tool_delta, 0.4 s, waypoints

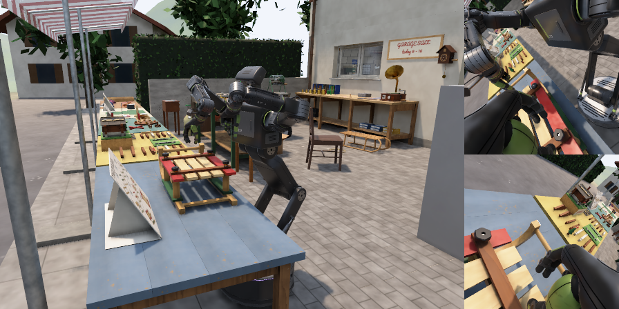R -219 362 1673, 0 100 0, -77 0 64, 41, tips 15 19 124, 24 75 125, 6 75 126, -10 40 66, -22 40 59. L 5 274 1422, -1 100 1, 28 2 -96, 41, tips 15 -19 124, 24 -75 125, 6 -75 125, -10 -41 66, -21 -39 60. Base. Camera 592, 0 25 97, 100 0 0

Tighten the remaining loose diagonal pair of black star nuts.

R560520499499500452501t500500500i500500500m500500500r500500499l500500500 L481475508500500452500t500501500i500500500m500500500r500500499l500500500 B500500500
